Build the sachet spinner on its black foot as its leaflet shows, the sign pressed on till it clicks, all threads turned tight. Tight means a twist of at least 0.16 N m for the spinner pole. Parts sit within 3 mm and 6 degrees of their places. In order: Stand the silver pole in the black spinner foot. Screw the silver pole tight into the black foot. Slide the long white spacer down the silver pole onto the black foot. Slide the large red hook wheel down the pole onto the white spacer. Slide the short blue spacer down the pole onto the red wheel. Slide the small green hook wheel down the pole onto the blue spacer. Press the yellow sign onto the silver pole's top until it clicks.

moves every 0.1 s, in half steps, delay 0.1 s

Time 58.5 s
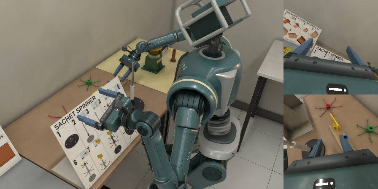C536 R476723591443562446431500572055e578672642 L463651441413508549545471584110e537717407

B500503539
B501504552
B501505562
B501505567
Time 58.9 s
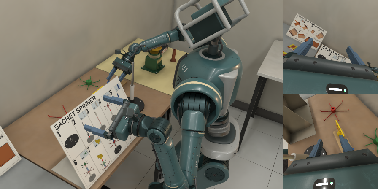C536 R467723578450562440423500564055e563672639 L471651428409508540536471589110e548717402

B500505567
R500500500 B500505562
B500504554
B501503542
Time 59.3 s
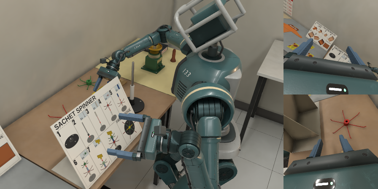C536 R455723552463562431412500548055e536672631 L488651405402508521518471594110e569717395

B501502527
B500501511
hold
hold
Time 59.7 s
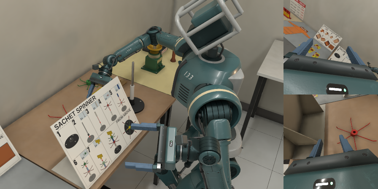C536 R451723539469562428408500539055e524672625 L497651396401508512509471595110e579717394

hold
hold
hold
R482502502500502500500
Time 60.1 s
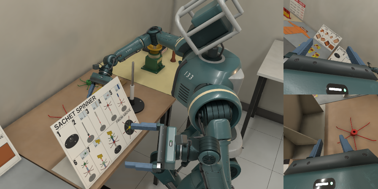C536 R451723540469562428408500540055e525672625 L497651396401508512509471595110e578717394

R459504505
R437508508500504500500
R421510509498508501500
R408514509498508501500
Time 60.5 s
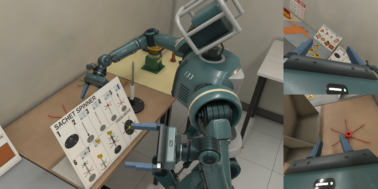C536 R440724541467562429409500542055e520674622 L497651396401508512509471595110e578717394

R406518507500508500500
R420534499500508500500
R443546491500508500500
R467542490
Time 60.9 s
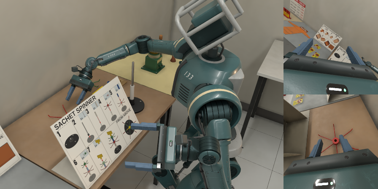C536 R422730541463562430412501547055e510679611 L497651396401508512509471595110e578717394

R485532492501504502500
R494516496
hold
hold
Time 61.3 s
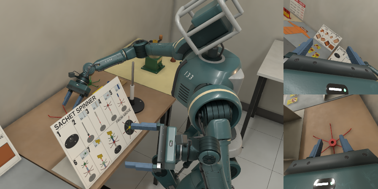C536 R419736540461562431413500549055e507683606 L497651396401508512509471595110e578717394

R500516500
R497534497
R495544491
R491544486
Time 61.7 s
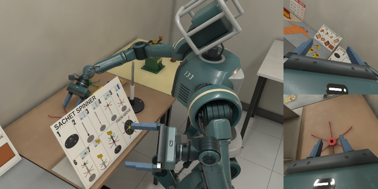C536 R418741539461562431413500549055e507685605 L497651396401508512509471595110e578717394

R492538488
R495530491500500500460
R496516495500500500460
R499506496500500500460
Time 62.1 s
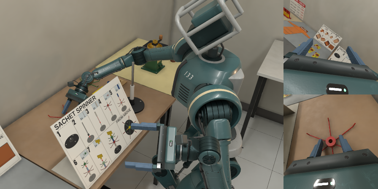C536 R417748537462562431413500549048e505690599 L497651396401508512509471595110e578717394

R500502500500500500460
R500502500500500500465
hold
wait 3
R500482500
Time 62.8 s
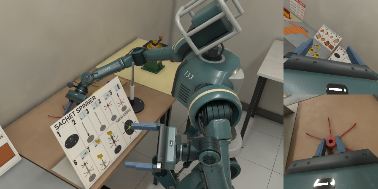C536 R417749536461562431413500549031e505691598 L497651396401508512509471595110e578717394

R502462499
R502440499
R508426498e499452530
R519414494500496500500
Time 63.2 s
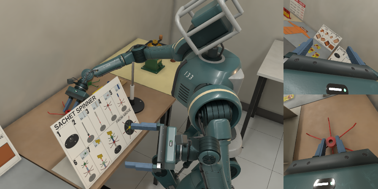C536 R417741536461562431413500549031e505687602 L497651396401508512509471595110e578717394

R531410492500492500500
R539408490499490498500
R541406489499490498500
R543404488500490500500
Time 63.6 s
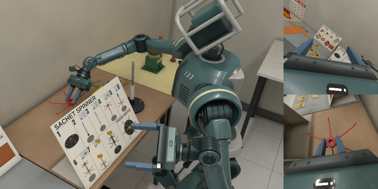C536 R423722535465562430411500545031e507675610 L497651396401508512509471595110e578717394

R543404488500492500500
R543406488498492501500
R543406488498490501500
R543406488500490500500
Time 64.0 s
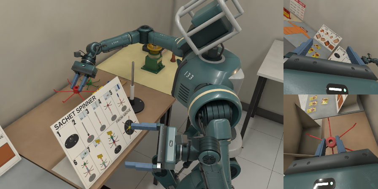C536 R432701532469562428408500540031e511666616 L497651396401508512509471595110e578717394

R540408487500490500500e509458510 Le500500500
R537416490500492500500
R533430491499494498500
R523448493499494498500
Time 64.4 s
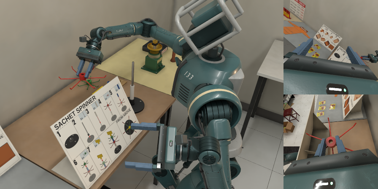C536 R441682530474562426406500533031e513658618 L497651396401508512509471595110e578717394

R513464496500496500500
R508484498
hold
R500500500
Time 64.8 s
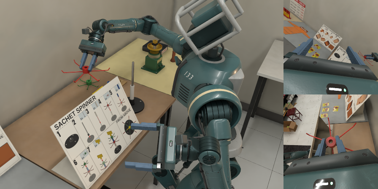C536 R445673529476562425405500531031e514655618 L497651396401508512509471595110e578717394

hold
B500500499
B500499491
B499498476
B498497459
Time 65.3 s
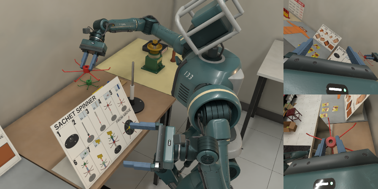C536 R445673532475562426405500532031e515655619 L495651398401508514511471595110e577717394

B497496446
B497495437
B497494433
B497494433
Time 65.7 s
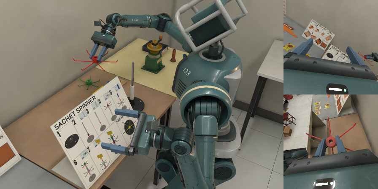C536 R453673556462562431412500548031e534655629 L480651416405508530527471592110e562717397

B497495440
B497496450
B498497463
B499499479
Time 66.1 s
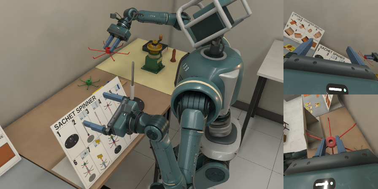C536 R466673580451562438422500562031e560655638 L467651437412508546542471586110e544717405

hold
hold
hold
hold
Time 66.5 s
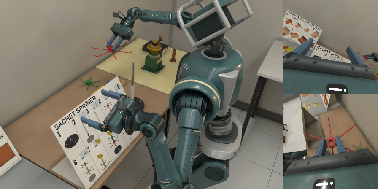C536 R467673582450562439423500564031e565655639 L466651439413508548544471585110e540717407

hold
hold
R517502489500496500500
R536504475500490500500
R556504461500486500500
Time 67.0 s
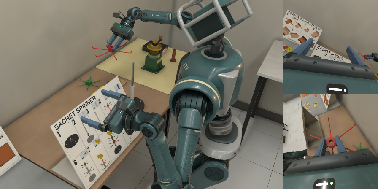C536 R469674581450562439422500563031e565655639 L466651439413508548544471585110e541717407

R568506451500482500500
R570506450500482500500
R565506453500482500500
R551506465500486500500
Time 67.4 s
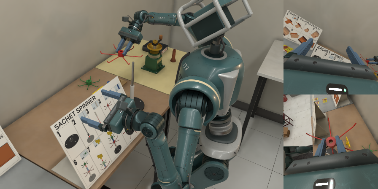C536 R482675571458562434416500554031e571656641 L466651439413508548544471585110e540717407

R533504477500490500500
R514500488
hold
R500498500
